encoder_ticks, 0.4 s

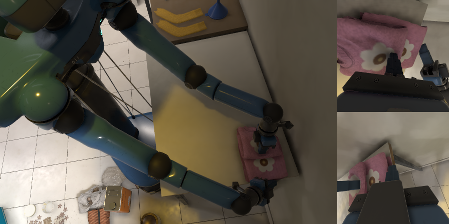R joints 4 45 39 49 -59 -32, 784 -115 27, 50 61 -61, 36 -79 -50, 0. L joints -14 52 45 17 -87 -142, 713 -6 65, 10 -33 -94, 39 -85 34, 0. Torso joints 601. Base. Camera 587 -365 1108, -27 35 -89, 93 35 -14
2088,2558,2495,2604,1382,1681,0,1894,2641,2563,2246,1059,435,0,601,0,0,2048

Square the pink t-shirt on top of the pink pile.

2080,2542,2524,2596,1377,1699,0,1894,2641,2560,2247,1061,435,0,601,0,0,2048
